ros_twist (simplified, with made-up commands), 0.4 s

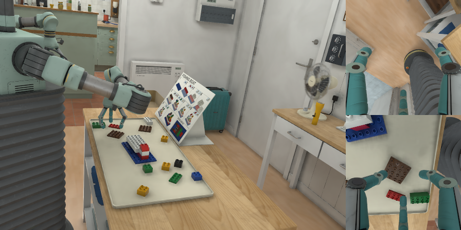R 403 -186 60, 0 -1 -100, -45 89 -1, 78, tips 0 -47 147, 41 23 146, -41 23 146. L 417 409 229, 0 0 -100, 71 -71 0, 142, tips 0 82 147, 71 -41 147, -71 -41 147. Base. Camera -472 -1247 648, 73 58 -35, 65 -75 12

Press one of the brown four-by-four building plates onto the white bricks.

right_twist: {linear: {x: 0.000, y: 0.001, z: -0.004}, angular: {x: 0.00, y: 0.00, z: 0.00}}
right_gripper: {position: 0.076}
right_thumb: {thumb_x: 0.000, thumb_y: -0.012, thumb_z: 0.000}
right_index: {index_x: -0.013, index_y: -0.006, index_z: 0.001}
right_middle: {middle_x: 0.013, middle_y: -0.006, middle_z: 0.001}
left_twist: {linear: {x: -0.001, y: -0.001, z: 0.001}, angular: {x: 0.00, y: 0.00, z: 0.00}}
left_gripper: {position: 0.142}
left_thumb: {thumb_x: 0.000, thumb_y: 0.000, thumb_z: 0.000}
left_index: {index_x: 0.000, index_y: 0.000, index_z: 0.000}
left_middle: {middle_x: 0.000, middle_y: 0.000, middle_z: 0.000}
cmd_vel: {linear: {x: 0.000, y: 0.000}, angular: {z: 0.000}}
